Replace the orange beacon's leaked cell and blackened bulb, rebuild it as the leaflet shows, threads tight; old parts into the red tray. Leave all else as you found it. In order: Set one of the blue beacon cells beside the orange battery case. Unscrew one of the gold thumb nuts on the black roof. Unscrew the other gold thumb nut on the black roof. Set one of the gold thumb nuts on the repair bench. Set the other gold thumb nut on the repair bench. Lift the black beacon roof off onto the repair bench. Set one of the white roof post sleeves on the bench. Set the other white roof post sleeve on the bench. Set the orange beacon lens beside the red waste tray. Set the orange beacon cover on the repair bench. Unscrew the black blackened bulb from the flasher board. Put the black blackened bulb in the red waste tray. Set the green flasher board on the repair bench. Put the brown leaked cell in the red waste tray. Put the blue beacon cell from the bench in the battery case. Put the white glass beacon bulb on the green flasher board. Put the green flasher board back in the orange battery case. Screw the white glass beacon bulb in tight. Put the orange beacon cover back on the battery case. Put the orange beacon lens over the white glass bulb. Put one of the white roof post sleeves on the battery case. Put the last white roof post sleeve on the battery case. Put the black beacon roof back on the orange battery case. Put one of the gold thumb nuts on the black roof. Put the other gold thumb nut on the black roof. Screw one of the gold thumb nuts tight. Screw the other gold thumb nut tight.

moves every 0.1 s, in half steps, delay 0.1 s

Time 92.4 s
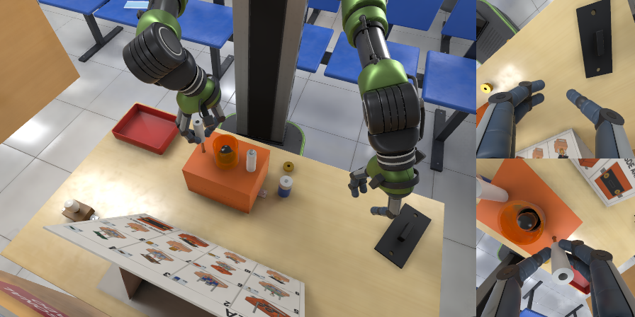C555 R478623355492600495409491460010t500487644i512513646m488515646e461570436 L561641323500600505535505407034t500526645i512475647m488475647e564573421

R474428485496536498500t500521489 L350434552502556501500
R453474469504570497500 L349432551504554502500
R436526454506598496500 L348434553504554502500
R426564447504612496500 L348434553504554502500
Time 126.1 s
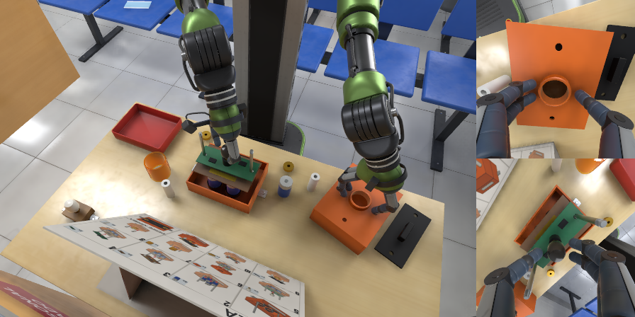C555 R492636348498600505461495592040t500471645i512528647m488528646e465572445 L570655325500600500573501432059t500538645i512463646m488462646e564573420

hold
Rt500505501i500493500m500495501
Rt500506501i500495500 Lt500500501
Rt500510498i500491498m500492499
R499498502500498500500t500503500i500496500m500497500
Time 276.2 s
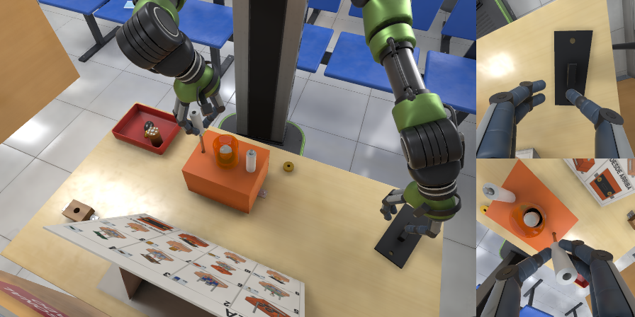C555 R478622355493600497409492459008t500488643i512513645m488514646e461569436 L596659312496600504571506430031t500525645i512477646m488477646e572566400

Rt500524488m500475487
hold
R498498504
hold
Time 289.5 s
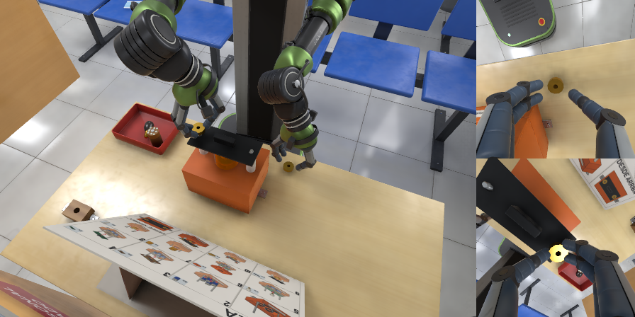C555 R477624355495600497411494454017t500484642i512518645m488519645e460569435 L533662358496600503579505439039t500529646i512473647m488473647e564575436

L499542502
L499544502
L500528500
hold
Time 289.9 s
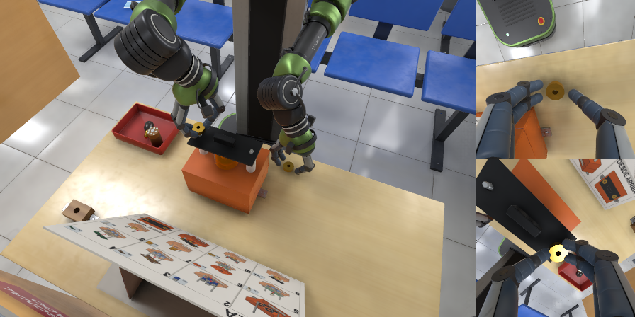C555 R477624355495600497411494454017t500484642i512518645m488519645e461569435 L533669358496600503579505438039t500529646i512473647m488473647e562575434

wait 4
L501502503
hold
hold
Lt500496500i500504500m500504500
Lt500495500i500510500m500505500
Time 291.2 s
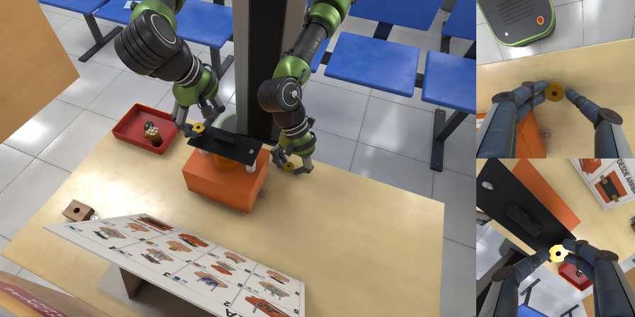C555 R477624355495600497411494454017t500484642i512518645m488519645e461569435 L533669358496600503579505438026t500523646i512480647m488479647e562575434

Lt500496499i500503499m500503499
Lt500486494i500511496m500510496
Lt500476489i500519492m500517493
Lt500477489i500519492m500517493
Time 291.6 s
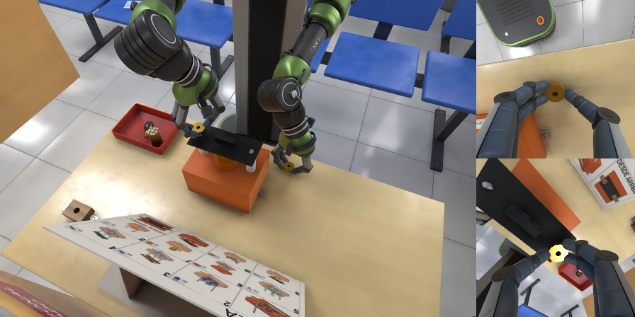C555 R477624355495600497411494454017t500484642i512518645m488519645e461569435 L533669358496600503579505438019t500519644i512481646m488483645e562575434

Lt500477490i500521492m500517494
Rt500529485i500472486 Lt500483494i500517494m500513496
Lt500484494i500516494m500512496
hold
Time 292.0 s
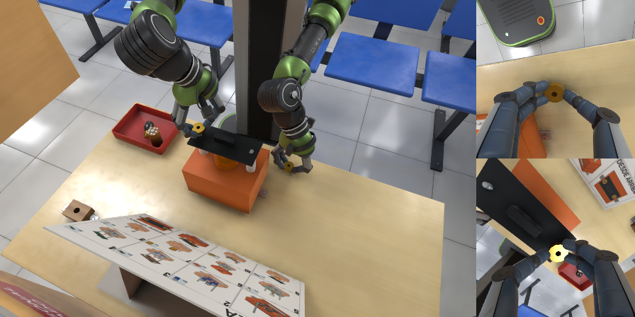C555 R477624355495600497411494454017t500484642i512518645m488519645e461569435 L533669358496600503579505439019t500519644i512481646m488484646e562575434

L501492503t500484494
L499466502500496500500
L498432499500490500500
Rt500528485i500474487m500472487 L495390497501478498500t500485495i500515495m500511496
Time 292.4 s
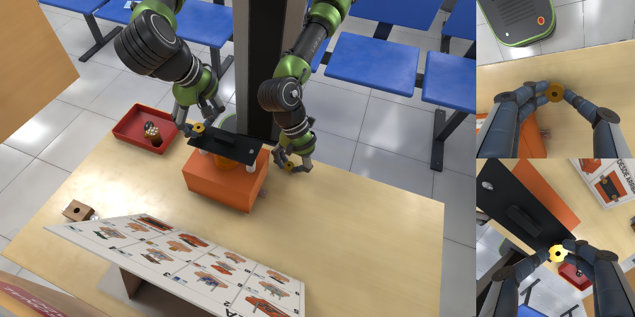C555 R477624355495600497411494454017t500484643i512518645m488518645e461569435 L533665358496600503580505440019t500519644i512481646m488484646e563575435

L493362496500462500500t500484494i500516494
L490354497492442507500t500482493i500518494m500513495
L486362497482426518500t500480491i500519492m500515494
L484384496476408526500t500479491i500520492
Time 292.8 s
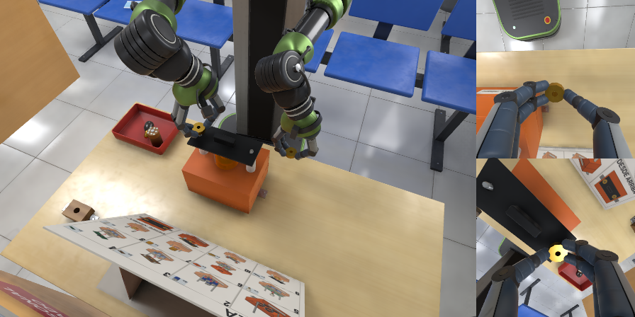C555 R477624355495600497411494454017t500484643i512518645m488518645e461569435 L532643357492600498593506463019t500519644i512482646m488484646e564575438

L480404495474396534500i500519492
L481420493477388542500t500480492
L479428492479386546500
L479440492483388552500
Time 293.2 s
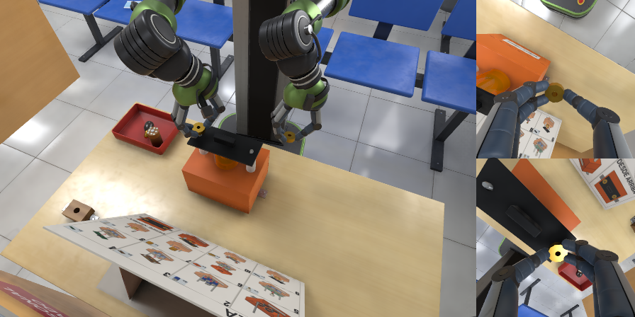C555 R477624355495600497411494454017t500484643i512518645m488518645e460569435 L528629355479594474595526519019t500519644i512482646m488484646e566575441

L479450492488390555500
L478466491496390556500
L477474488506388555500
L475484487516388553500
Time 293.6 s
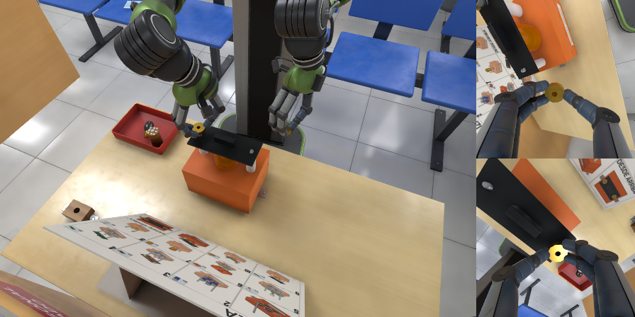C555 R477624355495600497411494454017t500484643i512518645m488518645e461569435 L524622353474586455555551566019t500519644i512482646m488484646e567575443

L475488487527388549500
L475490487536390545500
L476490486543390540500
L474488485548390533500
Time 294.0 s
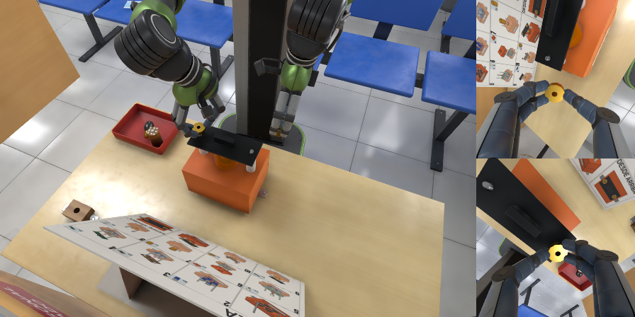C555 R477624355495600497411494454017t500484643i512518645m488518645e461569435 L520620350481587455491544589019t500519644i512482646m488484646e565575439

L474488485554390527500
L474488485554390523500
L476490486554388518500
L475490487550386512500
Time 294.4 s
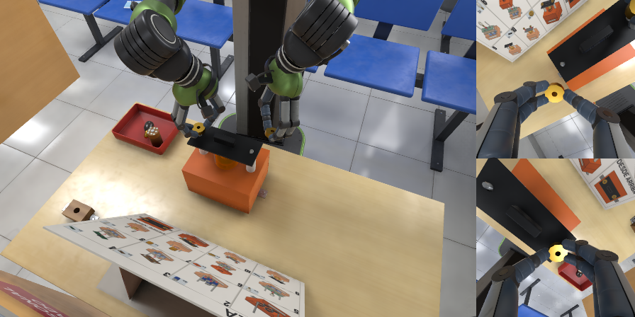C555 R477624355495600497411494454017t500484643i512518645m488518645e461569435 L516619347491596473434514574019t500519644i512482646m488484646e562575430

L475490487548384506500
L473490486543382499500
L473492486538382495500
L473492486528380494500
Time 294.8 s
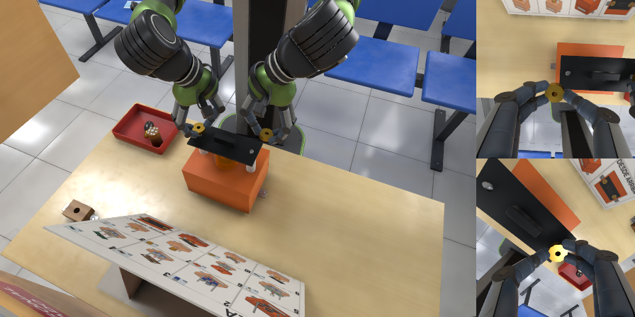C555 R477624355495600497411494454017t500484643i512518645m488518645e461569435 L513618346499600493404501528019t500519644i512482646m488484646e560574424

L474496489516378495500
L474500489504376496500
L474508489498378495500
L476522490496396496500
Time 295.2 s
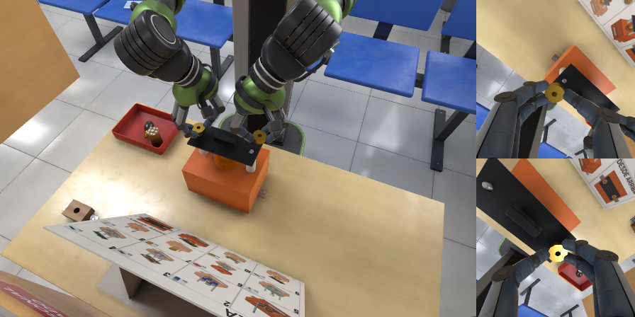C555 R477624355495600497411494454017t500484643i512518645m488518645e461569435 L508618343504600505412506453019t500519644i512482646m488484646e559574426

L481536493495420497500t500481493
L488534496495450497500
L496524500
hold
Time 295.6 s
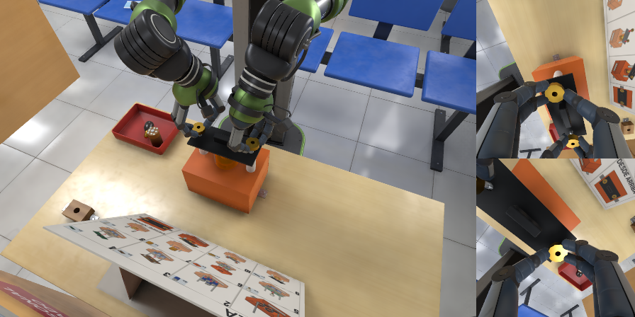C555 R477624355495600497411494454017t500484643i512518645m488518645e461569435 L506623342504600505434506425019t500519644i512482646m488484646e558574427

L501504503
Lt500482493i500518493m500513495
hold
Lt500483493
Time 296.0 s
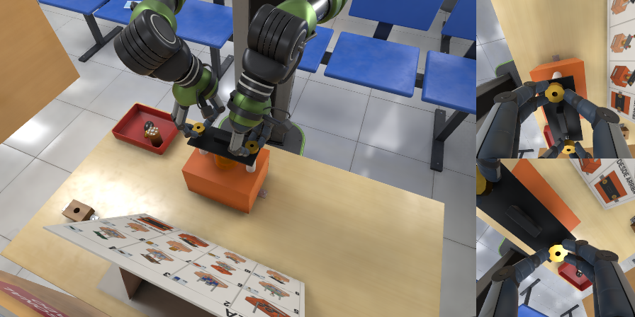C555 R477624355495600497411494454017t500484643i512518645m488518645e461569435 L506624342504600504435506424019t500519644i512482646m488484646e558574428

Lm500512495
R501500503
R503504504499500502500t500527486m500472486 L501500503498500499500
R503506504 L500504504
R503508504 L500506504
R502508501499524502500 L500508504499526497500
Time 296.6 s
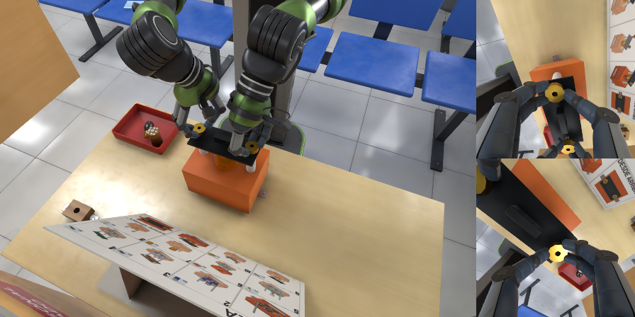C555 R478625355494600497411493454017t500484643i512518645m488518645e461569435 L506625342504600503435505424019t500519644i512482646m488484646e559574428

R500506500500568500500 L500504504501570498500
R501502498500612500500 L500502504501612498500
R501502498498640499500t500529485i500474487 L500502504500638500500
R499502497498652499500 L501500503499650502500t500481492i500518492m500512495
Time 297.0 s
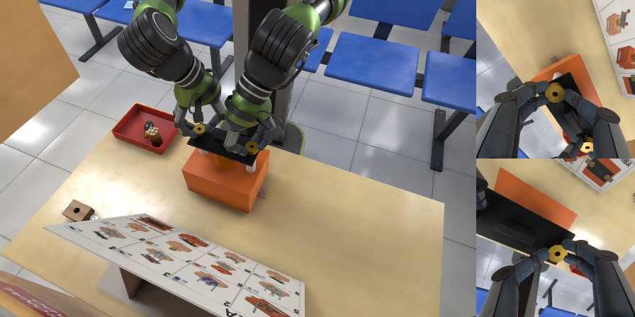C555 R478625354492600501401492511017t500483643i512517644m488518645e460571441 L506625342507600500404507473019t500519644i512482646m488485645e558574425

R498500499498656499500 L503500504501656503500
R498500499498658499500 L503498504501658503500
R498496499498658499500 L503496504502658501500t500479492i500519492m500513495
R498494499496636498500 L501494503502636501500t500479491i500520492m500514495
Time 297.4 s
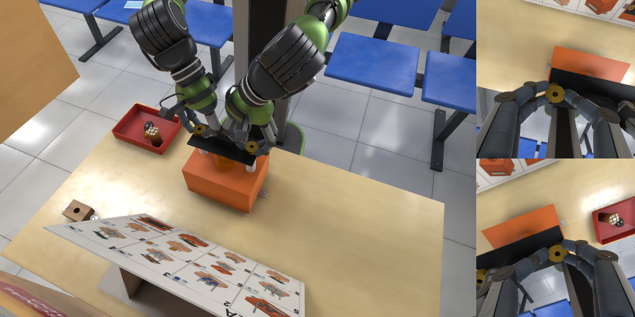C555 R477625354496600507445491583017t500483643i512517644m488518645e461573450 L506625342504600494417507556019t500519644i512482646m488485645e555572416

R500494500496590500500 L501492503504590502500
R502494501496544500500
R502494501
L499494502501504498500
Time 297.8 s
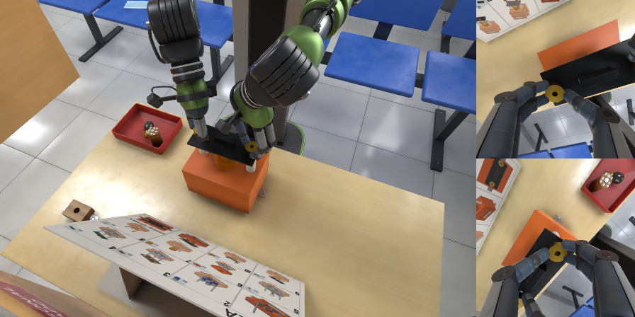C555 R477625354498600507470493595017t500483643i512517644m488518645e461574453 L506625342502600495436505577019t500519644i512482646m488484646e552570411

Lt500480492i500520492m500514495
hold
Rt500523489i500479491m500478490 Lt500485494i500516494m500511496
R501496503498500499500t500509497i500492497m500491497 L499496502t500494498i500506498m500504498
R502496505496494498500t500499500i500501500m500501500 L499498502501494498500t500501500i500499500m500499500
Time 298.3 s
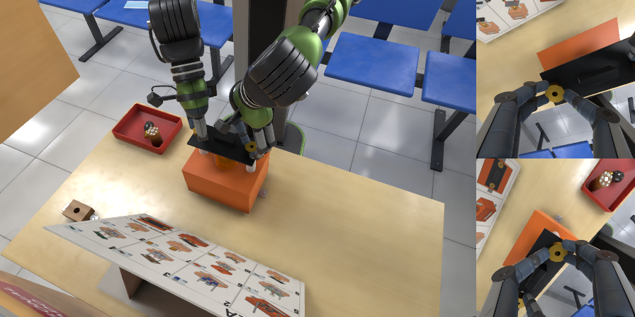C555 R477625354498600506470493595018t500483643i512518645m488518645e461574453 L506625342503600495437505577019t500519644i512482646m488484646e552570410

R502498505498456499500t500498500i500502500m500502500 L497498501501456498500t500502500i500498500m500498500
R502498505498410499500t500498500i500502500m500502500 L497498501501410498500t500503500i500497500m500497500
R502498505500372500500 L498500499500370500500t500503500i500497500m500497500
R501498503498352499500m500501500 L500500500499352502500t500503500i500497500
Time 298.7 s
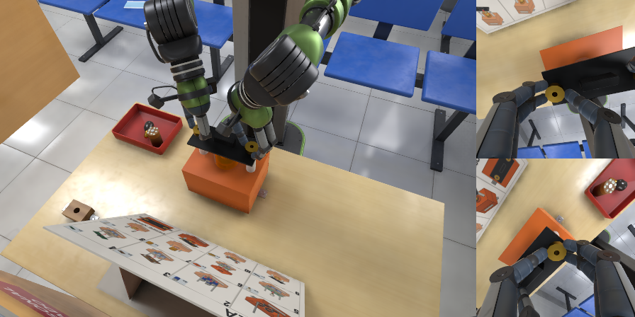C555 R477625354496600505437494577024t500479644i512520645m488520645e460574452 L506625342506600497413506548026t500523645i512479647m488480646e554571414

R503498504499346497500t500501499 L499500502499346502500t500501500m500498500
R503498504499344497500t500502499 L499498502499344502500i500498500m500497500
R501498503501344498500 L499498502499344502500
R501496503501348498500t500502499 L499498502496350503500t500501500m500497500
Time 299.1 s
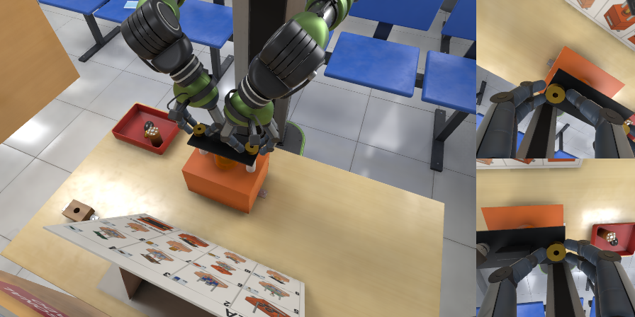C555 R477625355494600500400494502025t500479643i512521645m488521645e460571442 L506625342506600503407507464030t500524645i512476647m488477646e558574424

R501496503501386498500 L498498499496388503500i500499500
L498498499495436502500t500502501
R501498503503474499500
hold
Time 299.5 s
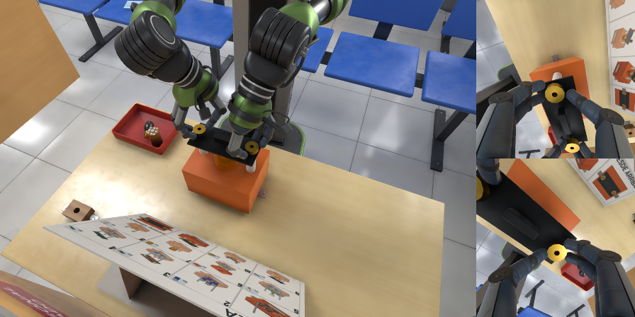C555 R477625355495600497411494456024t500480643i512521645m488521645e460569435 L506625342503600504434505425033t500526645i512476647m488476646e559574428

hold
Rt500501500
Rt500494503i500503502m500498502 Lt500494500i500505500m500504500
hold
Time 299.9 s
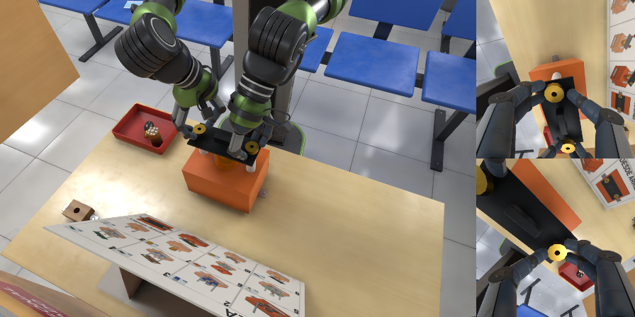C555 R477625355495600498411495454025t500479643i512522645m488521645e460569435 L506625342503600504435505424032t500525646i512476647m488476646e559574428

R499500502500502500500 Lt500494500i500505500m500504500
Rt500504499i500496499m500497499 L500498504500502500500t500496500i500505500m500504500
R500498500498524499500t500521492i500483494m500485494 L500498504500524500500t500496498i500503499m500502499
R500498500498568499500t500534483i500472489m500475488 L500500504501568498500t500485494i500511496m500510497
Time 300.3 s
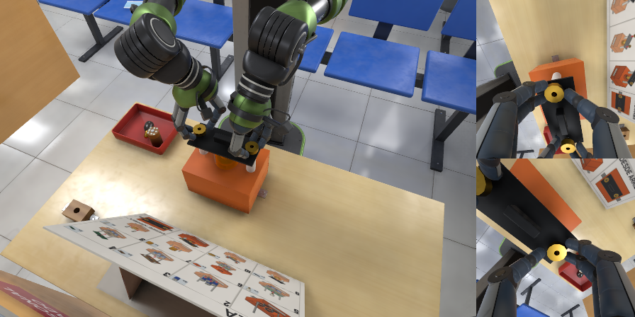C555 R477625355495600498410495456021t500480644i512520646m488518646e460569435 L506625342504600504433505426023t500521646i512480647m488480646e559574428

R500498500500610500500t500533481i500473488m500473486 L500500504501610498500t500475488i500518492m500517493
R500498500500638500500t500528486i500479491m500476489 L500498504500638500500i500518492
R500496500500650500500t500526488i500480493m500478491 L500498504501652503500t500476489i500519493
R499496502498656499500t500528485i500478491m500476489 L501498503501656503500t500475489m500514495
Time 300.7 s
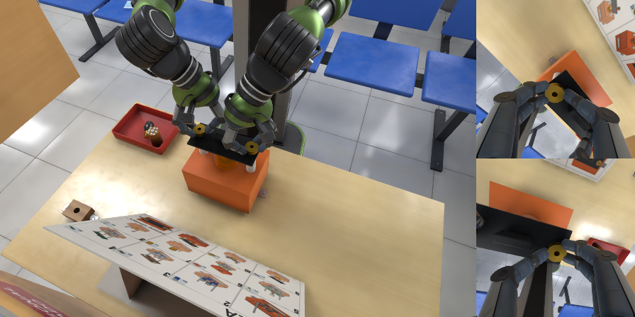C555 R477625354494600502403494522017t500482643i512517645m488517645e460572444 L506625342507600501402507483019t500519644i512482646m488484645e557574423

R497496501498656499500t500531483i500476489m500473488 L501496503501656503500i500519493m500515495
R499498502496654500500t500530483m500474488 L503496504501654503500
R499496502496634500500t500529485i500478490m500476489 L501496503504636502500
R499496502496590500500 L501496503504592502500
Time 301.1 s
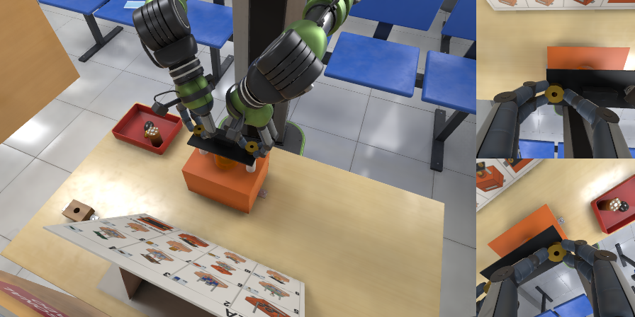C555 R477625354498600505458494591017t500482643i512517645m488516646e461574453 L506625343504600496427506568019t500518644i512482646m488483645e553571413

Rt500528486i500479491m500477489 Lt500477490i500519493m500514495
hold
Rt500524489i500483493m500480491 Lt500479491i500518493m500513495
Rt500518493i500487495m500485494 Lt500480491
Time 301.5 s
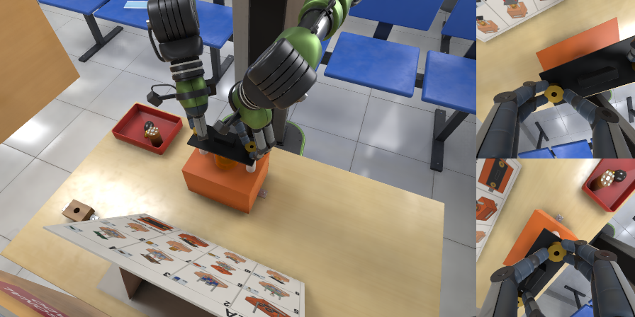C555 R477625354499600505470495595018t500482643i512517645m488516646e461574454 L506625343503600496437505577019t500518644i512481646m488483645e552570410

Rt500515494i500489496m500487495 Lt500485494i500514495m500510496
Rt500507498i500495499m500494498 Lt500493498i500506499m500504499
R501498503500496500500t500500499i500501500m500501500 L500498500500496500500t500501500i500499500m500499500
R501498503500462500500t500499500i500501500m500501500 L500498500500460500500t500502500i500498500m500498500
R503498504500414500500t500498500i500502500m500502500 L500498500500414500500t500503500i500497500m500497500
R503498504500374500500t500498500i500502500m500502500 L500498500500374500500t500503500i500496500m500496500
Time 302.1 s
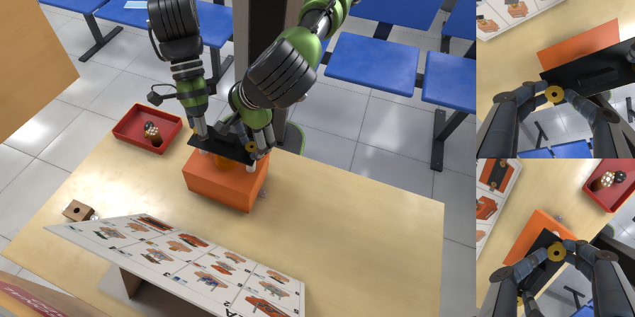C555 R477625354497600505454495589023t500479644i512519646m488519646e461574453 L506625342504600497424505565025t500522645i512479647m488480646e553570411

R501500503500354500500 L500498500500354500500
R502498501499346497500 L499500502499348502500m500498500
R502498501499344497500t500500499 L499498502497346501500t500501500m500498500
R502496501499346497500 L499498502497346501500t500502500i500499500
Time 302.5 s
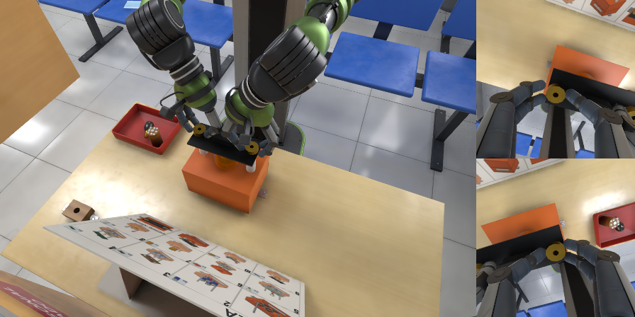C555 R477625355494600501404494526026t500477643i512521646m488520646e460572445 L506625342506600502401506488030t500524645i512476647m488477646e557573421

R501498503501350498500t500500501i500502500m500504500 L499498502497350501500t500501500
R501496503501382498500t500500501 L497498501496384503500t500501500m500499500
R501496503503428499500t500499501i500503500 L497498501495430502500t500501500m500499501
Rt500498501m500502500
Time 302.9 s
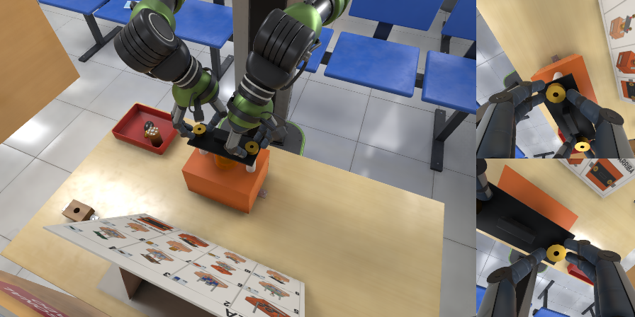C555 R477625355495600497408494461028t500477644i512522646m488523646e460569436 L506625342504600505429506430032t500525645i512475647m488476646e559574428

Rt500497501i500502500 L499498502
Rm500501500
Ri500501501
Rt500503501i500496501m500496501 L501500503500500500500t500496500i500505500m500506500
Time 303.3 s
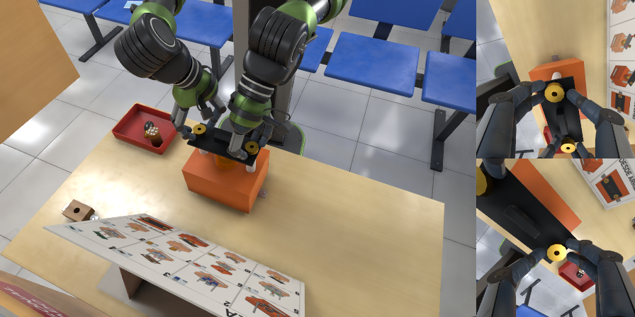C555 R477625355495600498411495454033t500474645i512524646m488524646e460569435 L506625342503600503435505424033t500526645i512475647m488475647e559574428

Rm500496500
R501500503t500504500i500495500m500495500 Lt500496500i500505500
R501500503500502500500t500505500i500495500m500495500 L501498503500502500500t500496500i500505500m500504500
R501500503500516500500t500506498i500495499m500495499 L501498503500516500500t500498499i500502499m500502499
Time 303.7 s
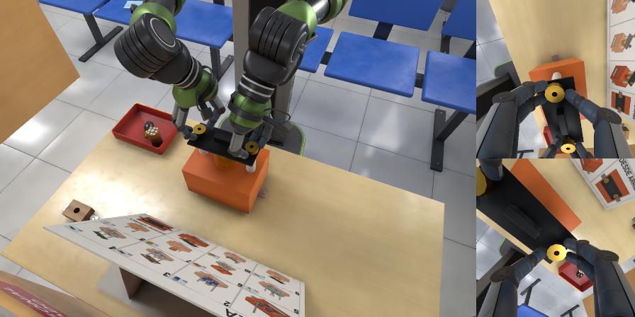C555 R477625355495600498411495454024t500478645i512520647m488521647e460569435 L506625342503600504435505424024t500522645i512480647m488481647e559574428

R500500500500558500500t500516494i500488496m500487496 L501498503500558500500t500486495i500511496m500512496
R500500500498602499500i500488495m500487495 L500498504501602498500t500475489i500519492m500520492
R500498500498636499500t500512495i500490496m500489496 L500498504500634500500t500473487i500521491m500521491
R500498500498650499500t500513496 L499498502499650502500i500520492m500519492
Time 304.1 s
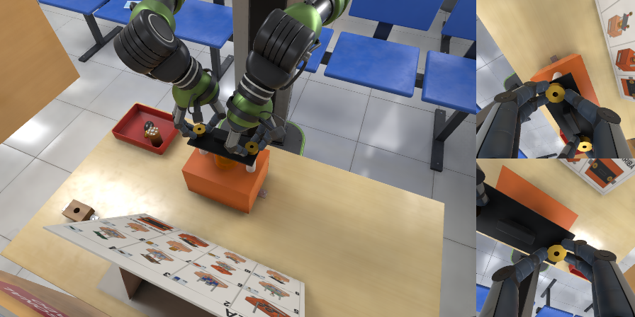C555 R477625355494600500400494497019t500481644i512517646m488518646e460571441 L506625342506600502409506459019t500520644i512483646m488485646e558574425

R499498502498654499500t500515494i500489496m500488496 L499498502501656503500t500475488m500517493
R499498502498654499500t500519492i500487495m500486495 L499496502501658503500t500476489i500519492
R499498502498654499500t500520492i500486495m500485495 L499496502503656504500
R499498502496642498500 L499496502503642504500
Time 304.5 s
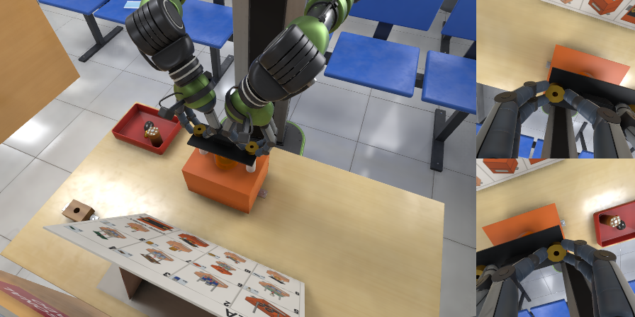C555 R477625354496600505433494574018t500481644i512516646m488517646e460574451 L506625342505600497410506543018t500519644i512482646m488485646e555572415

R502498501496600500500t500519492 L499496502504600502500m500516493
Rm500486495 L499496502502554501500t500477490
Rt500517493m500486495
Ri500487495m500487495
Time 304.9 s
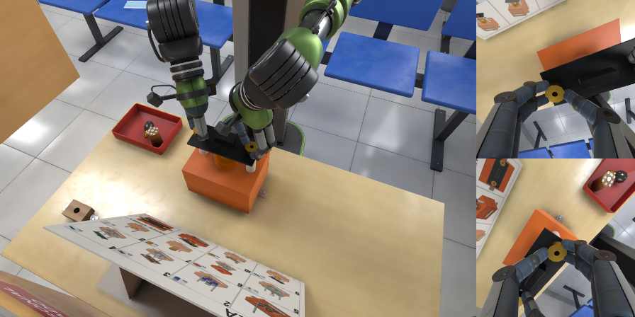C555 R477625354499600504470495595018t500482644i512517646m488517646e461574454 L506625343503600497436505577019t500519644i512482646m488484646e552570410

hold
Rt500515494i500488496m500488496 Lt500478491i500519493
R501498503t500507497i500494498m500494498 Lt500489496i500509497m500508497
R501498503500498500500t500499500i500499500m500499500 Lt500501500i500500501m500500501
R501498503500468500500t500498500i500501500m500501500 L497496501500472500500t500502500i500499500m500499500
R503498504500422500500t500498500i500503500m500503500 L497498501500432500500t500503500i500498500m500498500
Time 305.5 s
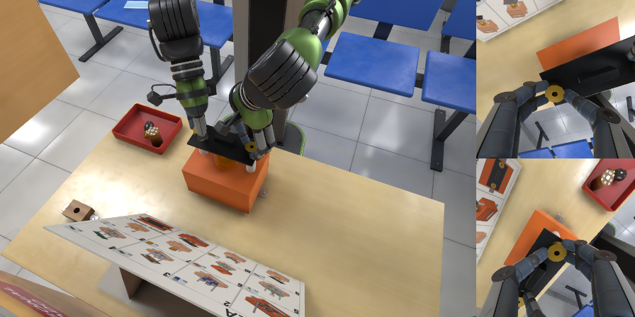C555 R477625354499600504468496594021t500480645i512518646m488519647e461574454 L506625342503600497434505575022t500521644i512480647m488483647e552570410

R503498504500380500500t500497500i500504500m500504500 L497498501500392500500t500503500i500497499m500497499
R501498503500356500500t500496500i500506500m500506500 L498498499500370500500
R501498503498346499500t500495500 L499498502499362502500
R502498501499344497500t500497501m500503500 L499498502499360502500t500499500
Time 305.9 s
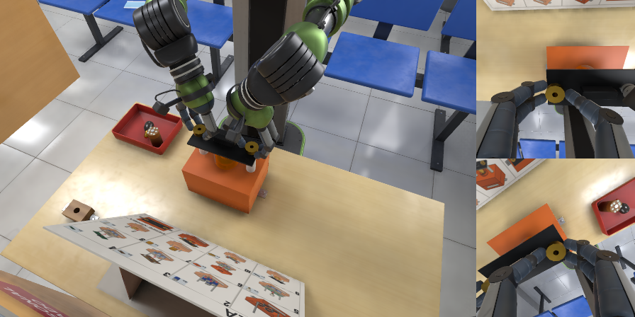C555 R477625355495600503414494550030t500476645i512524647m488524647e460573449 L506625342505600500402505521027t500523644i512478646m488480646e556572417

R504498502499344497500 L499498502497360501500i500499500m500499500
R503498504501344498500 L500498500497360501500t500501500i500498500m500496500
R503496504501374498500 L498498499497388501500
R501496503503420499500 L498496499496430503500
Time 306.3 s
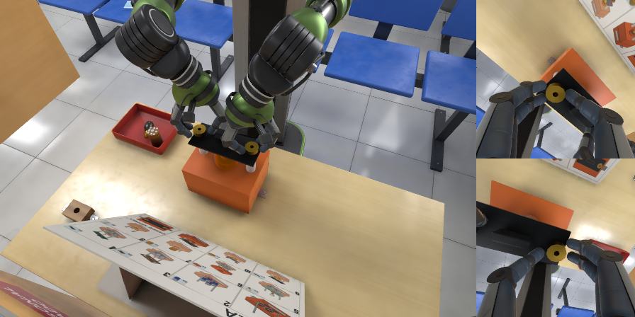C555 R477625355495600497405495469034t500474646i512525647m488525647e460570437 L506625342504600504415506448030t500524644i512476646m488477646e558574426

L497498501t500501501i500499501m500498501
Lt500501501
Lt500501501
hold
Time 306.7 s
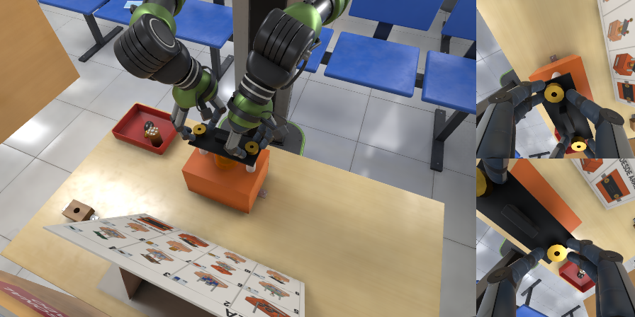C555 R477625355496600498411495454034t500474646i512525647m488525647e460569435 L506625342503600503423504437033t500525645i512475647m488475647e559574427

Rt500505500i500495500m500495500 L501498503t500496500i500505500m500505500
Lt500495500
Rt500505500i500495500m500495500 Lt500495500i500506500m500505500
R501498503500502500500t500505500i500495500m500495500 L501498503500502500500t500498500i500502500m500502500
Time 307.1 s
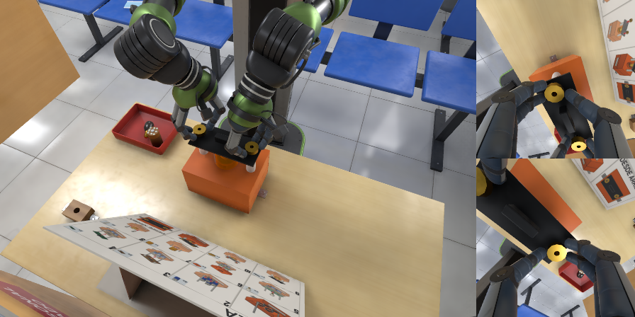C555 R477625355496600498411495454025t500479646i512520647m488521647e460569434 L506625342503600503423504437024t500521645i512480647m488480647e559574427

R501498503500512500500t500510497i500493498m500492498 L501498503500512500500t500490496i500509497m500508497
R499498502500554500500t500519492i500486495m500485495 L500498504501548498500t500478490i500518493m500517493
R499500502500598500500t500516493i500489496m500487495 L500498504501588498500t500472486i500523490m500522491
R499498502500634500500t500515494i500489496m500486495 L500498504500620500500t500475487i500521491m500518493
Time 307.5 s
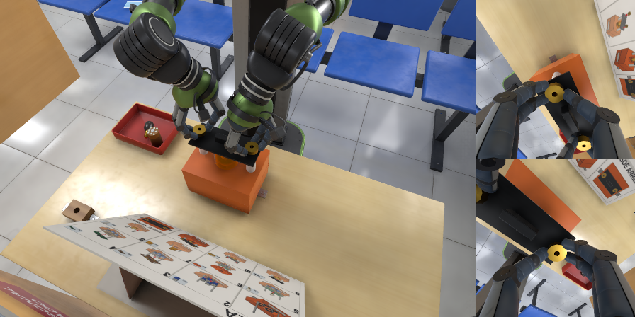C555 R477625355495600499403495476019t500482645i512517646m488519647e460570437 L506625342505600503412505454019t500519644i512482646m488484645e558574426

R499498502498648499500t500515494m500486495 L500498504499634502500t500475488i500521491
R499498502498654499500t500517493i500488496m500485495 L501496503499640502500
R499498502498656499500t500518493m500484495 L501496503501642503500
R499498502498654499500 L501496503502640501500
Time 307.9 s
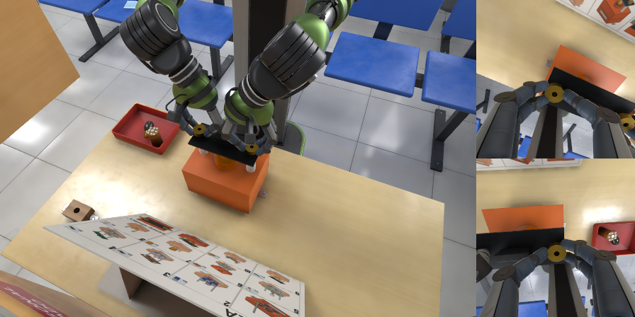C555 R477625354496600504423494564019t500481645i512516646m488518646e460573448 L506625342505600498407505536018t500518644i512482646m488484645e555572418

R499498502496646498500m500485495 L501496503502630501500
R501498503496604500500t500517493i500489496m500486495 L501496503502594501500
R501498503496558500500t500516494i500490497m500487495 L501496503502554501500
Rt500515494i500491497
